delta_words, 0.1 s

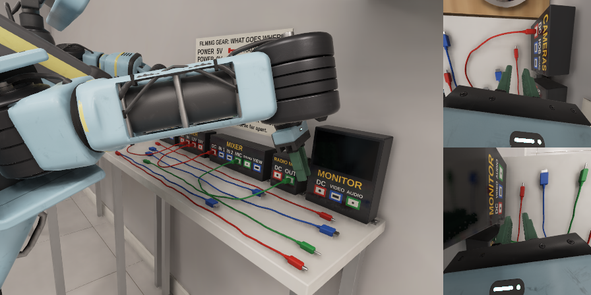R 208 216 623, 36 93 -10, -53 11 -84, 23. L -251 201 1129, -7 92 38, 89 -11 44, 23. Base. Camera 309, 1 25 97, 100 -5 0

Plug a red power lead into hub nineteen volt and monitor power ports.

R right 27 down 24 near 29 cw 5 L left 11 down 23 away 11 ccw 6 B500500500
